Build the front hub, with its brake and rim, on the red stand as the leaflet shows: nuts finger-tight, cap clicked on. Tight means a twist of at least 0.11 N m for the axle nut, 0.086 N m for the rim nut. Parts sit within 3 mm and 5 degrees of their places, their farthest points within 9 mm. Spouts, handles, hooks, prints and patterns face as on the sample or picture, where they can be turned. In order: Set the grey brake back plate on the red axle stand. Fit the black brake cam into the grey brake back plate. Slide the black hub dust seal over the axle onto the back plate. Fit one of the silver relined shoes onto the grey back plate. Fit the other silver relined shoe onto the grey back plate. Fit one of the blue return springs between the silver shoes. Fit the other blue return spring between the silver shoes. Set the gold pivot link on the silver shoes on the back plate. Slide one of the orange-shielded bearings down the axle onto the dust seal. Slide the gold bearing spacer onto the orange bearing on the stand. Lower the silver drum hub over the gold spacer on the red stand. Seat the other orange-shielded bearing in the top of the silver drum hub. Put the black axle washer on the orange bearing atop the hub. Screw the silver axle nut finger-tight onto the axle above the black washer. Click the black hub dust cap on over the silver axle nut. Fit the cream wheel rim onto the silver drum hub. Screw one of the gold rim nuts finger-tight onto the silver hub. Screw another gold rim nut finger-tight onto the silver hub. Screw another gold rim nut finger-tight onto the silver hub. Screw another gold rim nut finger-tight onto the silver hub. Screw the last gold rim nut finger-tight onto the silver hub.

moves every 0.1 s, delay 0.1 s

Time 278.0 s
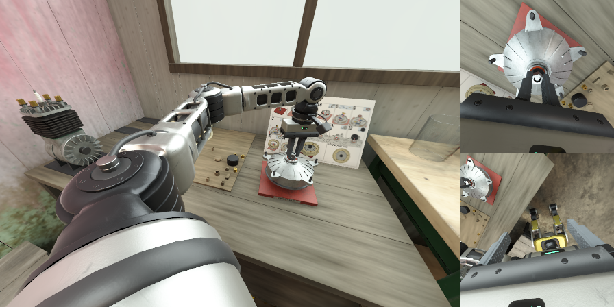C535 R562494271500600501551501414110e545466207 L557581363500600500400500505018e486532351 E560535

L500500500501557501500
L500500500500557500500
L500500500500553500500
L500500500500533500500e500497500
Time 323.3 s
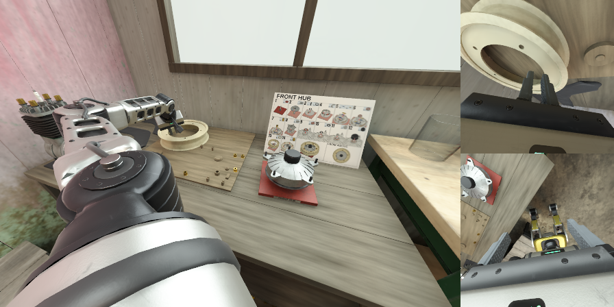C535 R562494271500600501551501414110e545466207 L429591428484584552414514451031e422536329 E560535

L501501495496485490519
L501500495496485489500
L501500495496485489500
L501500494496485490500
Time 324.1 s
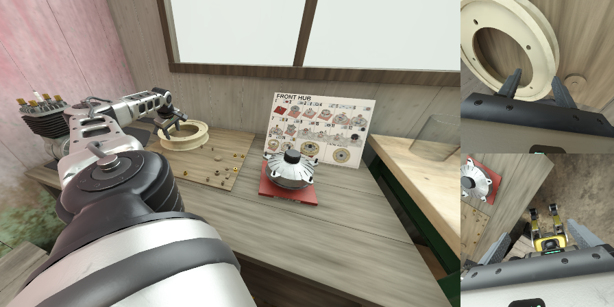C535 R562494271500600501551501414110e545467207 L430591424492593536451528417059e424536332 E560535

L502500495496486490500
L501500495496485490500
L501500495496485490500
L502500495496487490500
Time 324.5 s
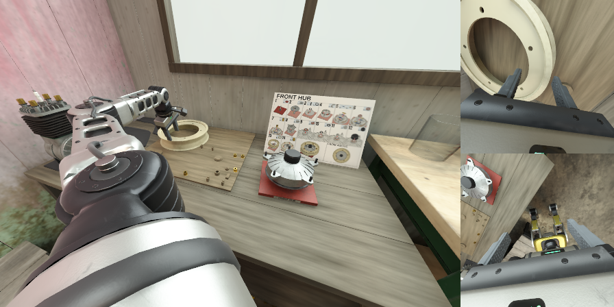C535 R562494271500600501551501414110e545467207 L431591421499596530475528407059e426537333 E560535

L501500497498492494500
L500500499499497498500
L500500500
hold
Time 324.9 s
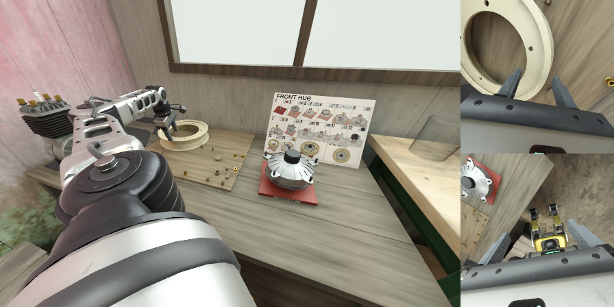C535 R562494271500600501551501414110e545467207 L431591420503596527487527405059e426537333 E560535

L500502501
L500512504
L501523507
L502526508
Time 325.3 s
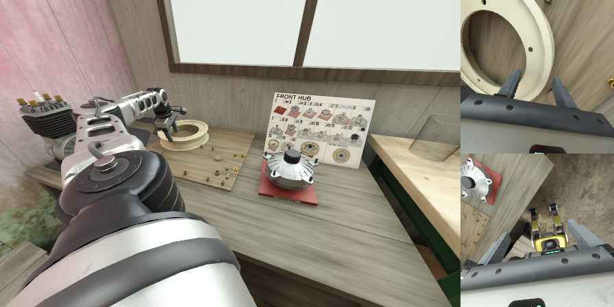C535 R562494271500600501551501414110e545467207 L431594421503596527486527405059e427537334 E560535

L501524507500501500500
L500520506
L500517505
L500510503
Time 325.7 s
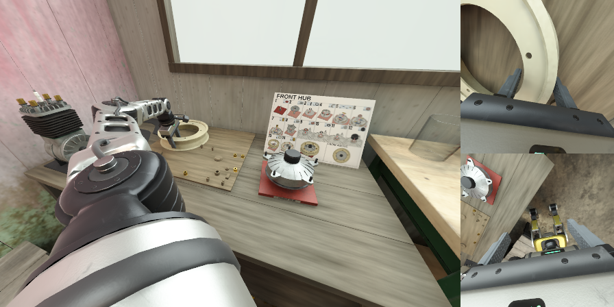C535 R562494271500600501551501414110e545467207 L432604424504596527486527405059e432538338 E560535

L500504501
hold
hold
L500500500500500500460
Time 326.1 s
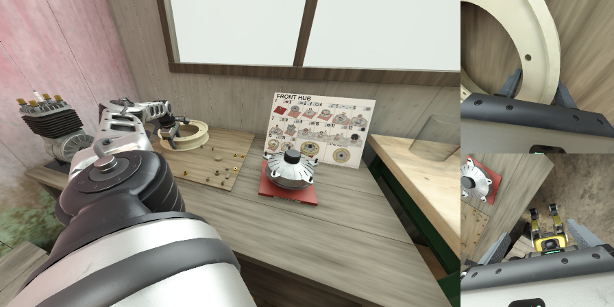C535 R562494271500600501551501414110e545467207 L431606425503596527486527405059e434538340 E560535

L500500500500500500460
L500499500500500499460
L500499501502500499490
L500500502503500500490
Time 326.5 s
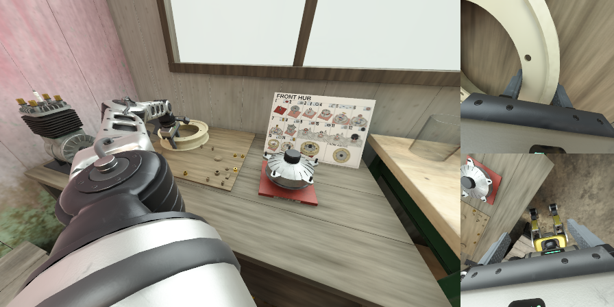C535 R562494271500600500551500414110e545467207 L431606424503597524486524404049e435538340 E560535

L500500502503500499490
L500499502
L500495502
L500490502
